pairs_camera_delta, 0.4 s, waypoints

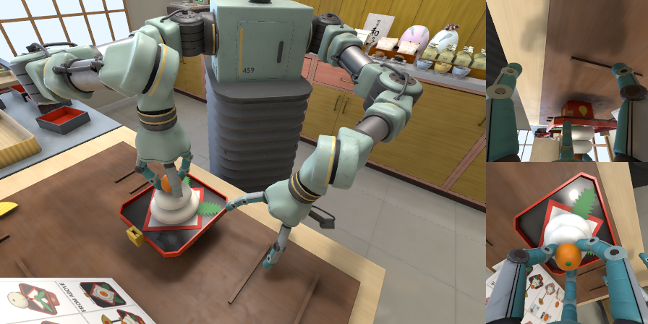R -148 49 495, -6 77 63, 99 10 -4, 32, tips 0 -23 145, 27 8 144, -13 16 144. L 40 142 539, -44 60 67, 14 78 -61, 142, tips 0 82 147, 71 -41 147, -70 -40 147. Base. Camera 515, 5 -77 -63

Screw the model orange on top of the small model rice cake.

R: position x=+0 y=+2 z=-1 rotation rx=-0.4 ry=+1.2 rz=+0.7 grip=-15 thumb thumb_x=+0 thumb_y=+34 thumb_z=-20 index index_x=-44 index_y=-18 index_z=-29 middle middle_x=+30 middle_y=-26 middle_z=-28 | L: position x=+0 y=+0 z=+0 rotation rx=+0.0 ry=+0.0 rz=-0.1 middle middle_x=-1 middle_y=-2 middle_z=-1 | base forward=+0 left=+0 turn_left=+0.0
